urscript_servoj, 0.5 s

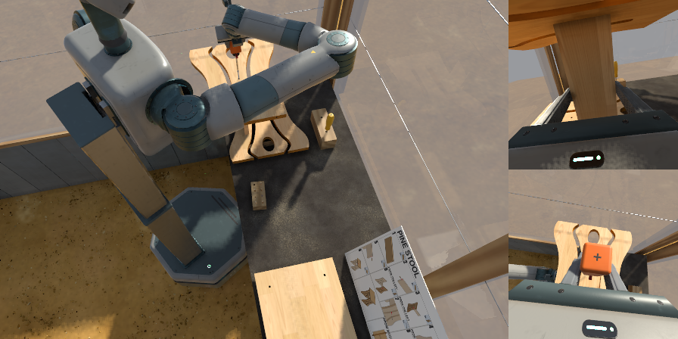R joints 91 16 -95 126 59 -64 57, 486 129 1211, 29 50 -82, 87 -50 0, 42. L joints -18 16 -25 90 -3 24 9, 461 90 876, 87 -50 0, -50 -87 0, 100. Torso joints 930. Base. Camera -110 -730 2099, 29 39 -88, 75 -66 -5
servoj([1.5919, 0.2811, -1.6575, 2.1930, 1.0305, -1.1195, 0.9967]) # right
rq_move(172) # right
servoj([-0.3196, 0.2772, -0.4304, 1.5676, -0.0598, 0.4125, 0.1536]) # left
rq_move(56) # left
set_torso([0.930])
set_base([0.000, 0.000, 0.0000])

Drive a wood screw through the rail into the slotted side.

servoj([1.5486, 0.2823, -1.6827, 2.1889, 0.9734, -1.1139, 0.9999]) # right
rq_move(192) # right
servoj([-0.3200, 0.2735, -0.4254, 1.5621, -0.0679, 0.4158, 0.1394]) # left
rq_move(76) # left
set_base([0.000, 0.000, 0.0002])
